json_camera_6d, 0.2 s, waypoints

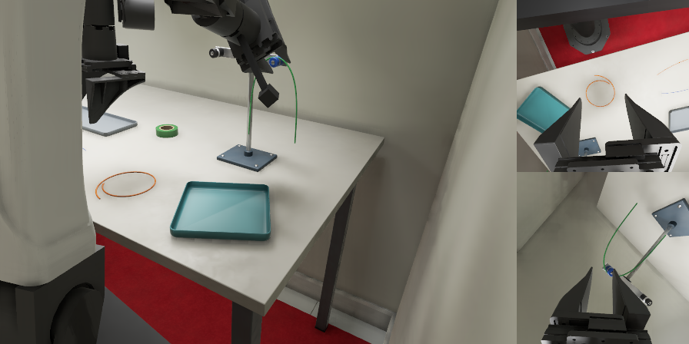R 36 -196 634, 46 -6 89, -82 37 45, 35. L -315 -108 621, -10 90 43, -77 -34 53, 75. Camera 373, 5 -89 -46
{"right": {"position": [0.036, -0.196, 0.634], "rotation": [0.353, 0.928, -0.117, -0.815, 0.367, 0.448], "gripper": 0.035}, "left": {"position": [-0.315, -0.108, 0.621], "rotation": [-0.624, 0.280, -0.729, -0.775, -0.344, 0.531], "gripper": 0.075}}

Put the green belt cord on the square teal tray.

{"right": {"position": [0.043, -0.191, 0.658], "rotation": [0.326, 0.938, -0.115, -0.829, 0.342, 0.441], "gripper": 0.035}, "left": {"position": [-0.315, -0.108, 0.621], "rotation": [-0.624, 0.280, -0.729, -0.775, -0.344, 0.531], "gripper": 0.075}}
